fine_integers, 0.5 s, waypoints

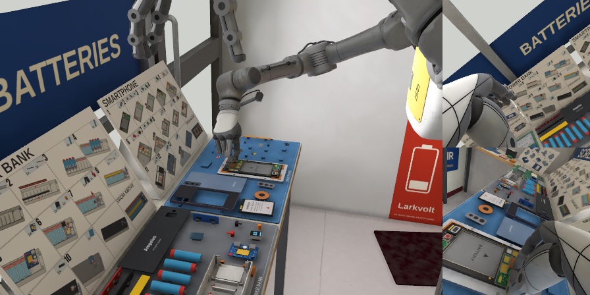R 573 -74 887, -18 4 -98, 12 99 2, 0, tips 18 40 122, 19 63 124, 7 47 72, -11 44 65. L 483 506 1346, 0 0 -100, -100 0 0, 104, tips 9 10 133, 25 -112 135, 6 -113 135, -11 -113 131. Base. Camera 299 1016 1464, 25 -87 -43, -96 -27 -1
57337,-7387,88673,-1688,-29513,-504,0,1800,4042,12215,1879,6254,12351,681,4715,7235,-1050,4441,6491,48331,50577,134574,22203,-22193,-4,10370,877,989,13310,2490,-11247,13484,646,-11255,13531,-1139,-11327,13128,0,0,0

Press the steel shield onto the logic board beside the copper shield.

57344,-7447,88012,-1690,-29626,-513,0,1700,4343,12118,1923,5927,12205,674,4716,7227,-1052,4442,6482,48323,50568,134573,22196,-22187,3,10370,877,989,13310,2490,-11247,13484,646,-11255,13531,-1139,-11327,13128,4,15,4
